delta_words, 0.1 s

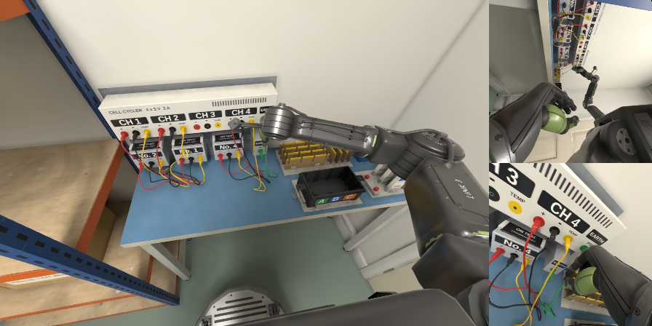R 69 428 480, 1 99 16, 6 -17 98, 0, tips 16 39 124, 17 54 125, 7 40 70, -10 40 66, -21 39 59. L -218 564 -58, 75 -66 5, -7 -15 -99, 10, tips 15 -34 125, 21 -59 126, 4 -59 126, -13 -60 122, -28 -62 109. Base. Head -9 49. Camera 611, 0 75 66, 100 0 0

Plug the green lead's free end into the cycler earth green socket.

R left 2 down 2 away 14 tipnear 1t500498500i500502501m499503504r500500501l500500500 L away 2 tipaway 0 close 1t500500500m500500500r500500500l500500500 B500500500
